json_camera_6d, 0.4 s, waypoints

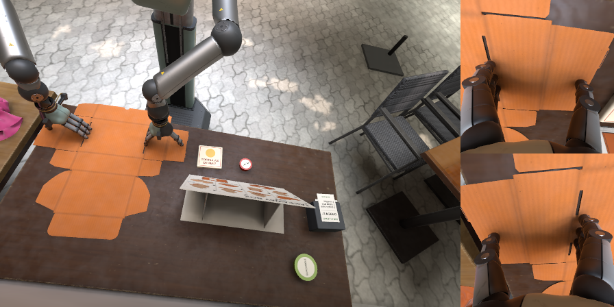R -689 -101 917, -16 46 87, 99 12 12, 126, tips 0 -75 145, 23 74 147, 0 74 147, -23 74 147. L -296 -54 965, -17 46 87, 98 12 13, 126, tips 0 76 145, 23 -74 147, 0 -74 147, -23 -74 147. Base. Camera 883, 16 -46 -87
{"right": {"position": [-0.689, -0.101, 0.917], "rotation": [0.044, -0.879, 0.474, 0.985, 0.116, 0.125], "gripper": 0.126, "thumb": [0.000, -0.075, 0.145], "index": [0.023, 0.074, 0.147], "middle": [0.000, 0.074, 0.147], "ring": [-0.023, 0.074, 0.147]}, "left": {"position": [-0.296, -0.054, 0.965], "rotation": [0.044, -0.878, 0.477, 0.985, 0.119, 0.128], "gripper": 0.126, "thumb": [0.000, 0.076, 0.145], "index": [0.023, -0.074, 0.147], "middle": [0.000, -0.074, 0.147], "ring": [-0.023, -0.074, 0.147]}, "base": [0.000, 0.000, 0.000]}

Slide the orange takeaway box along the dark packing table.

{"right": {"position": [-0.678, -0.119, 0.932], "rotation": [0.061, -0.878, 0.474, 0.984, 0.131, 0.118], "gripper": 0.126, "thumb": [0.000, -0.075, 0.145], "index": [0.023, 0.074, 0.147], "middle": [0.000, 0.074, 0.147], "ring": [-0.023, 0.074, 0.147]}, "left": {"position": [-0.285, -0.065, 0.976], "rotation": [0.062, -0.876, 0.479, 0.984, 0.135, 0.120], "gripper": 0.126, "thumb": [0.000, 0.076, 0.145], "index": [0.023, -0.074, 0.147], "middle": [0.000, -0.074, 0.147], "ring": [-0.023, -0.074, 0.147]}, "base": [0.000, 0.000, 0.000]}
